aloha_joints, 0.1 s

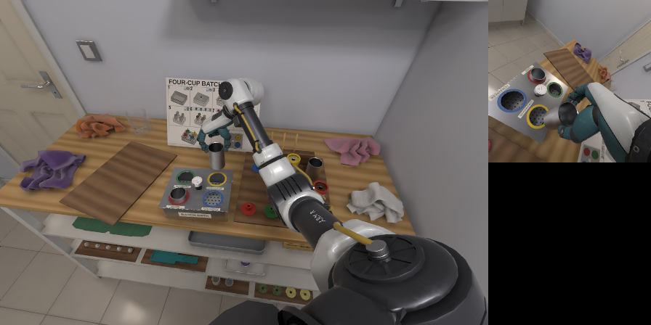R joints 42 25 80 52 -98 -44, 570 -322 197, 0 0 -100, 64 77 0, 47, tips 15 15 124, 24 77 125, 6 77 125, -10 41 57, -22 41 51. Torso joints 450. Base. Head -37 45. Camera 58 -54 695, 57 -43 -71, -60 -80 0
[0.731, 0.433, 1.404, 0.903, -1.713, -0.770, 0.49, 0.015, 0.015, 0.124, 0.024, 0.077, 0.125, 0.006, 0.077, 0.125, -0.010, 0.041, 0.057, -0.022, 0.041, 0.051, 0.450, 0.000, 0.000, 0.000, -0.648, 0.779]

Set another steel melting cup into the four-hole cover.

[0.813, 0.288, 1.357, 0.771, -1.745, -0.765, 0.33, 0.016, 0.035, 0.120, 0.023, 0.066, 0.123, 0.006, 0.066, 0.122, -0.010, 0.042, 0.056, -0.021, 0.041, 0.051, 0.450, 0.000, 0.000, 0.000, -0.647, 0.779]
